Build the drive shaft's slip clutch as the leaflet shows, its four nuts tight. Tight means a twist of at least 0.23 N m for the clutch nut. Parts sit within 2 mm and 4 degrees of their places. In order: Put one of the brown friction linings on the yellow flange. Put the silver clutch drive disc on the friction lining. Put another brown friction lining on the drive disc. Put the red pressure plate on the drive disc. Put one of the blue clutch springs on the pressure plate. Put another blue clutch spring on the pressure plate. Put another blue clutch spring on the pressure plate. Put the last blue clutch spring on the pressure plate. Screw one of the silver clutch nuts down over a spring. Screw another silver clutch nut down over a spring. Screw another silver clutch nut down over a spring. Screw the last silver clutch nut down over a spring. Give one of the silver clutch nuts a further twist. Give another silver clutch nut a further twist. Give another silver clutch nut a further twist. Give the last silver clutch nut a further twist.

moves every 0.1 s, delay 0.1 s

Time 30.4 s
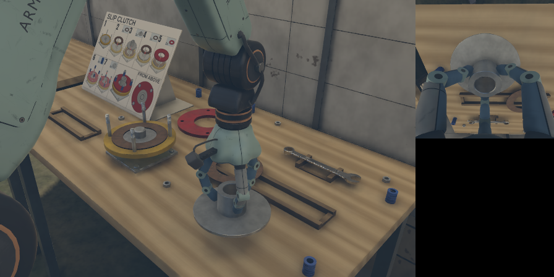C529 R511606394501600499477502597047t500470646i527515646m472516646e476476352

R472475540
R471478542
R471480543
R470483544
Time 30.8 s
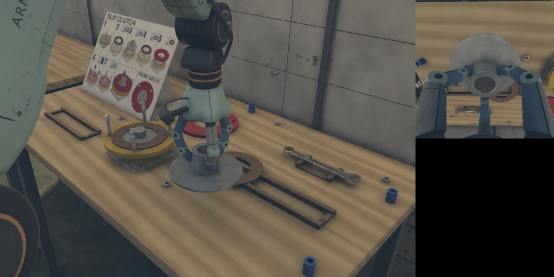C529 R499596413501600499477501597047t500470646i527516646m472516646e469475356

R470484544
R470486544
R470487544
R470489544
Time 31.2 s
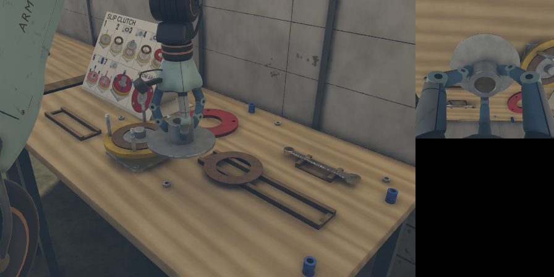C529 R487590433501600499477501597047t500470646i527516646m472516646e465480364

R470490545
R469492544
R469493544
R470495544
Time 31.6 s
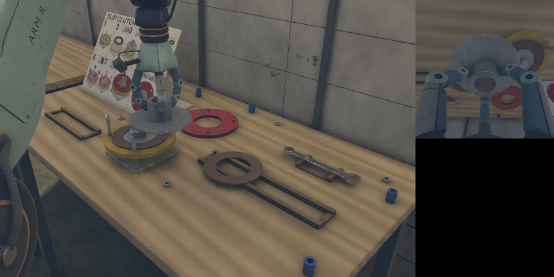C529 R474588453500600499477501597047t500470646i527516646m472516646e460490375

R471497543
R475500538
R480503531
R487507519
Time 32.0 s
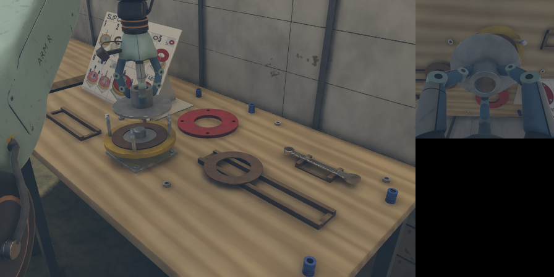C529 R462588472500600498477502597047t500470646i527516646m472516646e454506388

R494508509
R499503503
R500498501
hold
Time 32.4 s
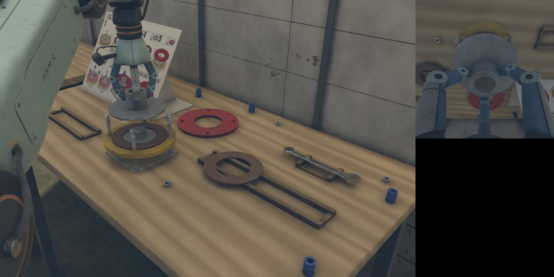C529 R458593477500600499477501597047t500470646i527516646m472516646e452515393

hold
R500502498i468481481m533482481
R500508497500500499500
R500509497
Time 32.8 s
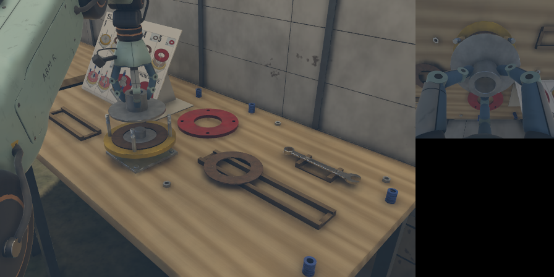C529 R458595477500600499477501597047t500470646i527515646m472516646e452515393

R500507499
R500512499
R500518499501500500500
R500518499
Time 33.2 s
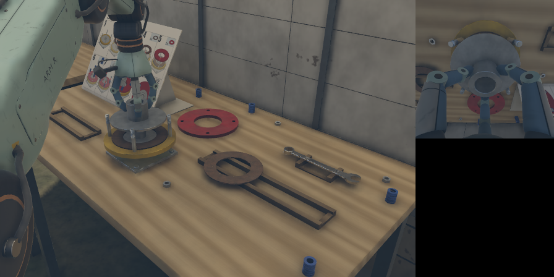C529 R458601477501600499477501597047t500470646i527515646m472517646e452516393

R500513499
R500509499
R500509499
R500508499
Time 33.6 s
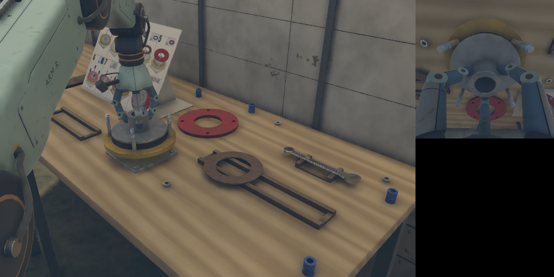C529 R458609477501600500477501597047t500470646i527515646m472517646e452519394

R500506499
hold
R500499499
hold
hold
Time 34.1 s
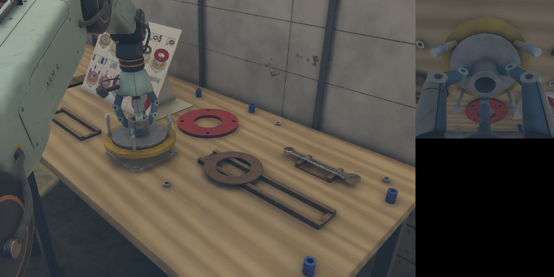C529 R458611477501600500477500597047t500470646i527515646m472517646e452521395

R500496500
hold
R500497500t500525489i467483481
hold
R500496499
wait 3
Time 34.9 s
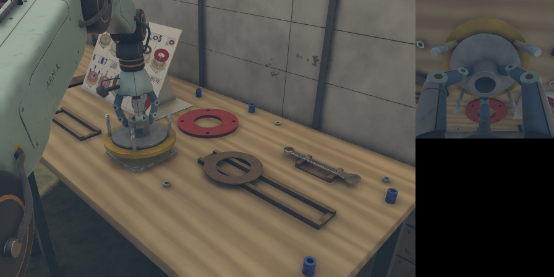C529 R458611477501600500477500597047t500470646i527516646m472517646e452520395

R500500500t500518493i476487488m524486488
Rt500505499i492496498m508496498
Rt500499500i501501500m499501500
Rt500497500i503502500m497502500
Rt500495500i504503500m496502500
Rt500492500i506504500m494503500
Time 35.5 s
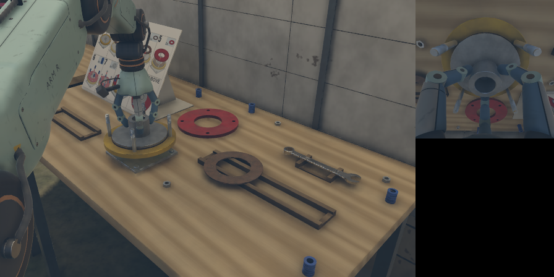C529 R458611477501600500477500597052t500467646i529517647m470518647e452521395

Ri505503500m496502500
Ri503501500m498501500
R500498500t500499500
R500490500
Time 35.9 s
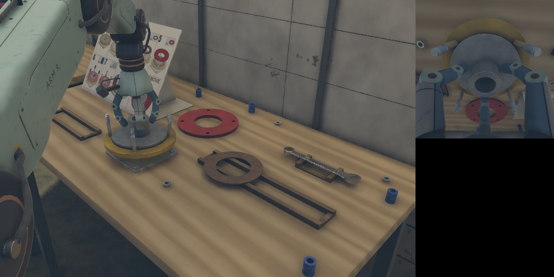C529 R458611477501600500477500597064t500460646i535520647m465520646e452521395

R501482500t500493500i507504500m494503500
R503479498502500500500t500481500i517510500m483509500
R507480496505500499500t500470500i526515500m474515500
R512484495509500499500t500465499i528516500m472516500
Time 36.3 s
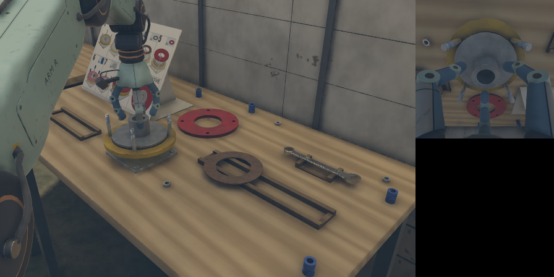C529 R459605476501600501477499597079t500452647i541524647m459523647e453516393

R516488494511500499500t500472496i527516495m473516495
R520493492512500498500i517510495
R523496490514500498500t500493498
R526499488515500498500t500497499
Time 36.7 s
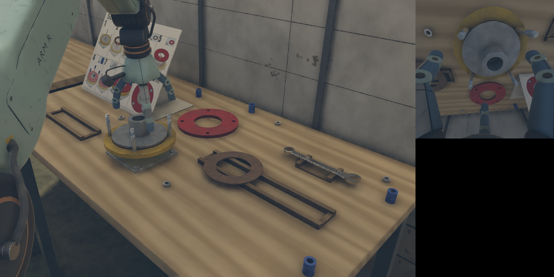C529 R466600474504599517477485596142t500415644i574543644m427542644e455502385

R530501487515500497500t500497499
R536503486511500496500
R541505484507500497500t500499500
R543508484503501498500
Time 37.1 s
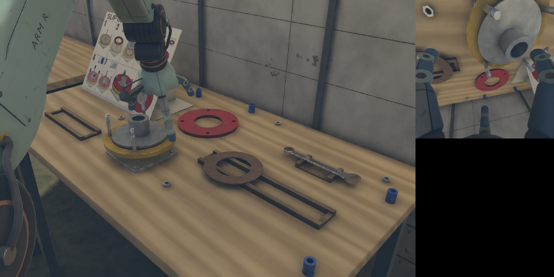C529 R479600468509593537476466591142t500411643i576544643m424544643e461491376

R544509484499501498500t500501500
R544511484494500499500
R542512486490500500500
R536513489487501502500
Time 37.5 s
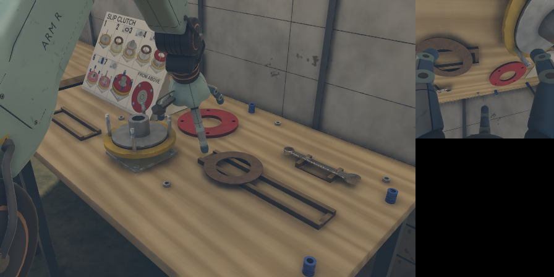C529 R498604461511593536475468591142t500411643i576544643m424544642e469491374

R530514491485501504500
R524515492485500504500
R521515493486500503500
R518515495488500503500
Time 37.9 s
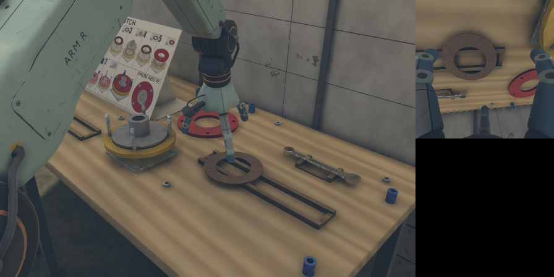C529 R511610455505599516477486596142t500411643i576544643m424544642e477501379

R514516496491500503500
R509516497494500502500
R506514498496500501500
hold
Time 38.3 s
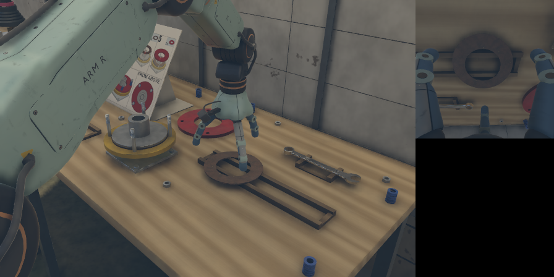C529 R517617453501600501477499597142t500411643i576544643m424544642e482513384

R501502500
hold
hold
R499508500m499501499
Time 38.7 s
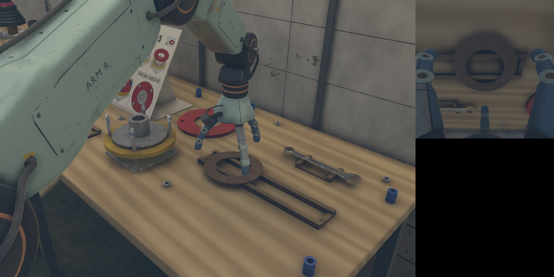C529 R518619452500600500477500597142t500411643i576544643m424544642e483515384

R500516500t500504502i495497503m503498502
R500520500t500501501i499499501m501499501
R500520500t500504502i495497502m504498502
R500517500t500499500i502501499m499500500
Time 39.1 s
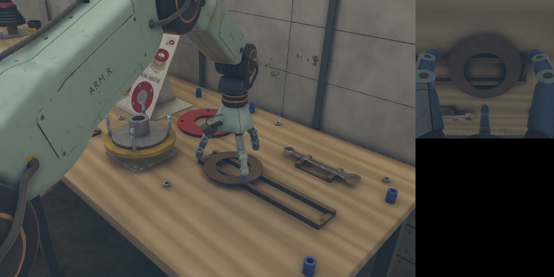C529 R518626452500600500477500597142t500413644i574543644m425543643e484518386

R500512500i502501499m499500500
R500506500
hold
R500500500
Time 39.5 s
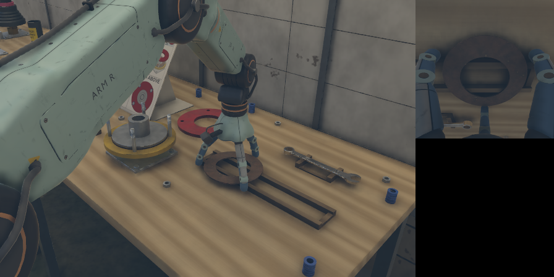C529 R518630452500600500477500597142t500413644i575543644m424543643e484522387

Rt500508503i496498503m505498503
Rt500515503i491495503m510495503
Rt500513502i490494503m510495503
Rt500505500i494496501m498501499
Rt500495500i495497503m506495504
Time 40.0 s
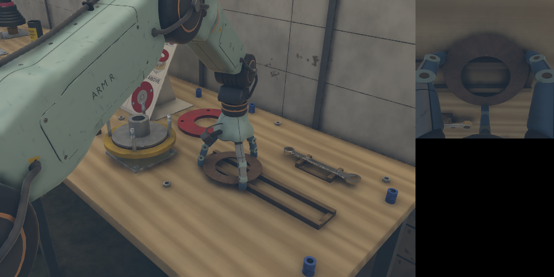C529 R518630452500600500477500597142t500423646i570540646m429542645e484522387

Rt500500502i489494505m515490506
Rt500507503i483490505m523487506
Rt500511504i483492505m519490505
Rm517492504
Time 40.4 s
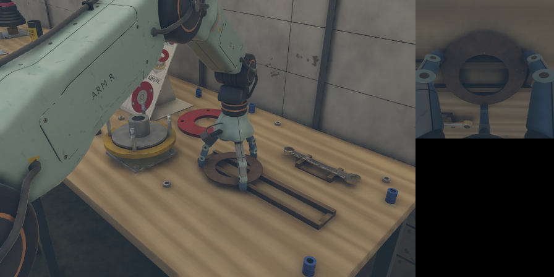C529 R518630452500600500477500597142t500419646i569538647m431538647e484522387

Rt500512503
Rt500512503
Ri484492504m516491504
hold
R500499500
R500493500
R499484501
R495474502m516489504
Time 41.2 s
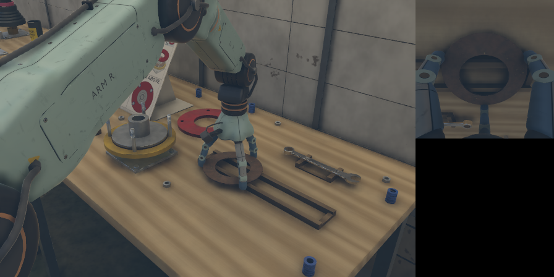C529 R518629452500600500477500597142t500420647i568538647m431539647e484521386

R490467504
R484460506
R479456508
R475455510i486491504
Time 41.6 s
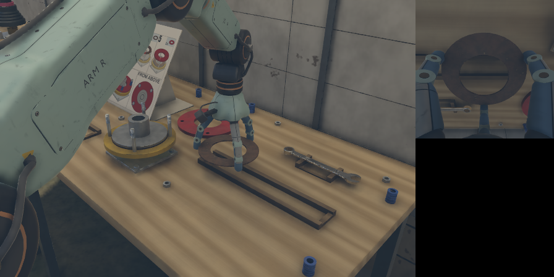C529 R514615454500600500477500597142t500420647i568538647m431538647e481513384

R472458511
R468462512
R464468513
R458477516
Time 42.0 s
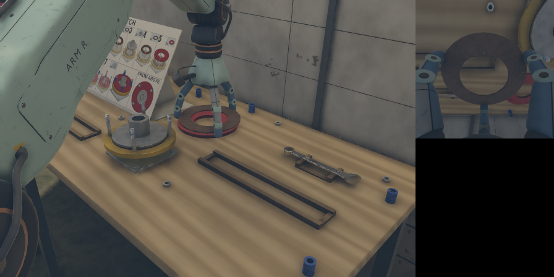C529 R502597459500600500477500597142t500419646i569537647m431538647e473504383

R453487518
R452497518
R451503518
R452507518
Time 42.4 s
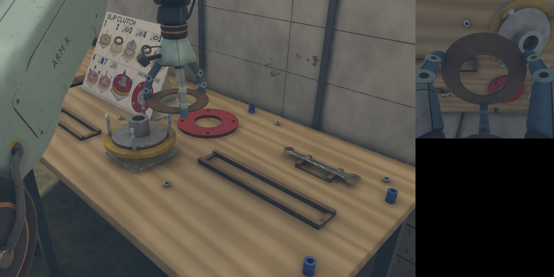C529 R482590467501600500477501597142t500419646i569537647m431538647e464505386

R454510518t500513504i486491504m515489505
R461514515
R471516511
R483516506
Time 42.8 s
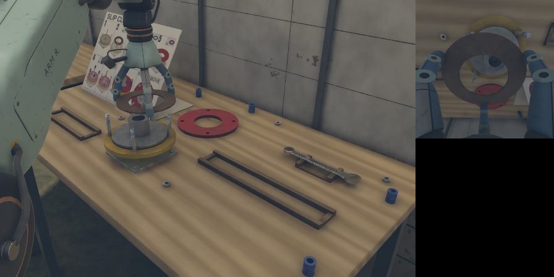C529 R463594475501600499477501597142t500419647i569537647m431538647e455512391

R493514502
R498508501
hold
R500500500i487491504m515489504
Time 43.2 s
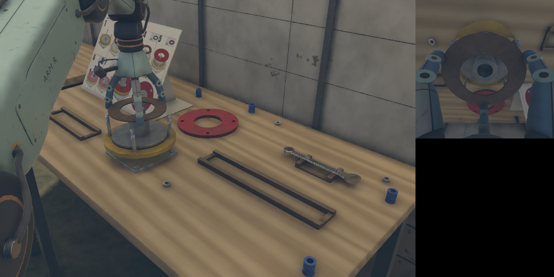C529 R458600477500600500477500597142t500419647i569537647m431538647e452516393

hold
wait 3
R500501499
Ri487491504m513489504
hold
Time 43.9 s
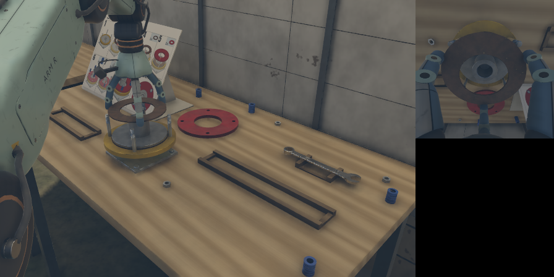C529 R458600477500600500477500597142t500419647i569537647m431537647e452516393

hold
R500505502
R500510503499500500500
R500511502
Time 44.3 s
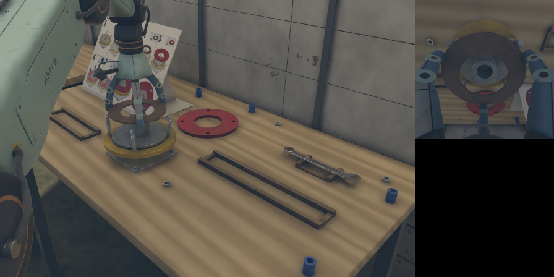C529 R458602477500600499477501597142t500419647i569537647m431537647e452517393

R500509501i488490504
R500514500
R500519500
R500523500
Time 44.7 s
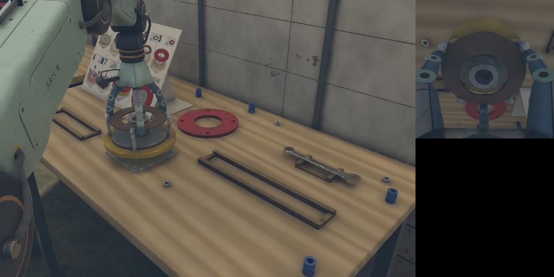C529 R458608478500600499477501597142t500419647i569536647m431537647e452521395

R500523500
R500517500
R500511499
R500505500
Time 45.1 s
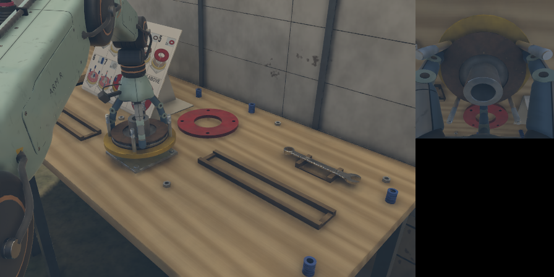C529 R458616478500600499477501597142t500419647i569536647m431537647e453525396

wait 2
Rt500515504i488492504m512489504
Rt500511503i491494503m509492503
Rt500504501i497498501m503497501
Rt500499500i501500500m499501500
Rt500497499i503501499m498501500
Rt500495498i504502498m496502499
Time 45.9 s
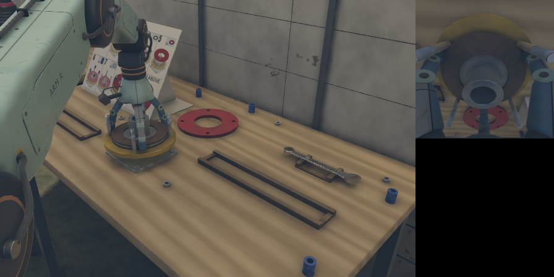C529 R458617478500600499477501597142t500418646i570537647m430538647e453526397

Ri504504498m496504498
Rt500498499i503504498
Ri501504499m499503499
hold
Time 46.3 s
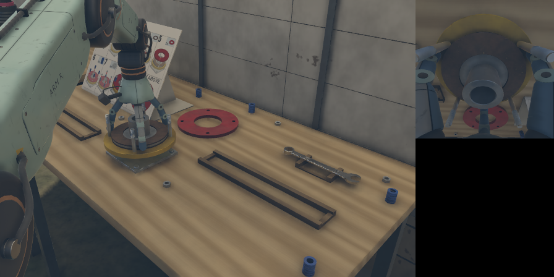C529 R458617478500600499477501597142t500413644i574540645m425541645e453526397

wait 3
R500499500
R500491500
R500481500
R500471500
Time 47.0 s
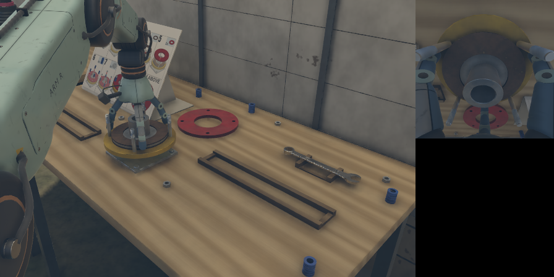C529 R458615478500600499477501597142t500413644i574543645m425543645e453525396

R501465499t500508502i494497502m507496502
R505460496501501499500t500516502i489494502m512493502
R510457492503502499500t500513502
R516450488505503499500t500508500i489494500m511494500
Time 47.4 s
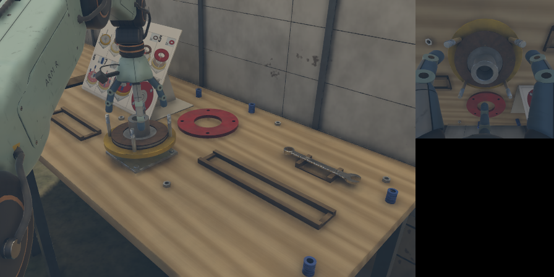C529 R459601477501600500478501598142t500421646i569540646m432539646e453517393

R521447484505504498500t500507500i490494500m510495500
R525445482506505498500i490494500m510495500
R528447479508506498500t500506500i490494500m510494500
R533453475509507497500t500505500i490494500m510494500
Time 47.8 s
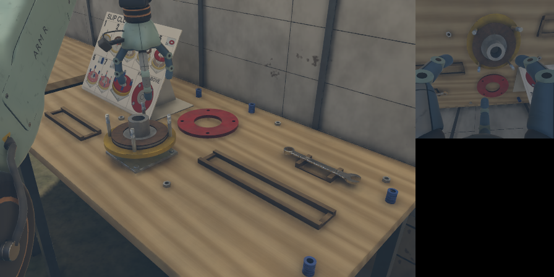C529 R468578471504600508484492598114t500433647i556532647m445532647e456496381

R537458472510507497500t500507500i490494500m510494500
R542465470512508497500t500508500i490494500m510494500
R545472467513509498500t500509500i490494500m510494500
R542484468512509498500t500509500i490494500m510494500
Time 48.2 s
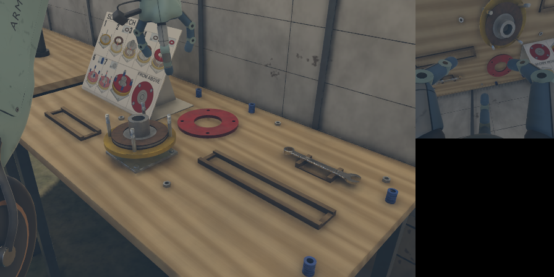C529 R484559459510597524494477597090t500441647i544525647m457525647e459477361

R538493472511508498500t500509500i489494500m510494500
R529498479508505499500t500509500i489494500m511494500
R520500486505503499500t500512500i494497500m505497500
R509501494502502499500t500512500i495497500m505497500
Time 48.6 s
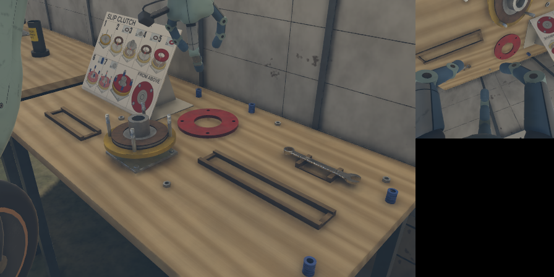C529 R500555446516591538503461592064t500452647i531518647m469518647e461468346

Rt500512500
R500500500t500501499i497498499m504498499
R500500500500500500500t500504498i492495497m508495497
Rt500502500i498499500m502499500
